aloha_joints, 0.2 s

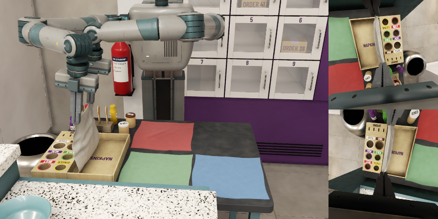R joints 100 37 -96 86 93 -97 -127, 676 -279 218, -2 -14 -99, 8 99 -14, 2. L joints 102 -13 -93 78 -78 78 86, 504 -266 218, -1 -15 -99, -7 -99 15, 2. Torso joints 715. Base. Camera 1724 40 731, -91 -2 -41, -2 100 -1
[1.772, -0.230, -1.629, 1.365, -1.354, 1.363, 1.510, 0.02, 1.741, 0.646, -1.670, 1.500, 1.619, -1.699, -2.221, 0.01, 0.715, 0.000, 0.000, 0.000]

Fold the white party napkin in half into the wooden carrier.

[1.759, -0.201, -1.653, 1.408, -1.367, 1.357, 1.520, 0.00, 1.714, 0.626, -1.663, 1.500, 1.615, -1.672, -2.199, 0.00, 0.715, 0.000, 0.000, 0.000]
